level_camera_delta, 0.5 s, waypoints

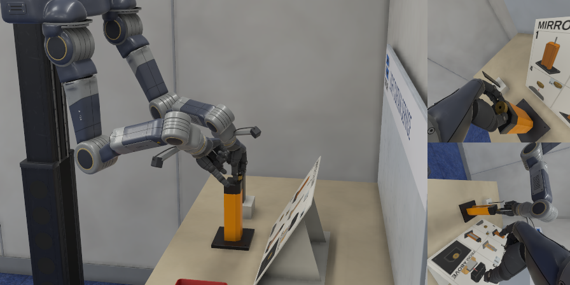R 21 559 1557, 65 76 3, -5 0 100, 59, tips 15 -4 124, 16 97 126, 6 43 74, -10 40 66, -21 39 59. L 66 646 1813, 1 100 0, -35 0 -93, 22, tips 16 -27 124, 24 -64 125, 6 -64 124, -11 -43 56, -22 -42 51. Base. Camera 871, 0 29 96, 100 1 0

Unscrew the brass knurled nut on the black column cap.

R500500500500500500499t500500501i500500500m500500500r500500500l500500500 L498500499500440501485t500484496i498511497m500508497r500500500l501501501 B500500500
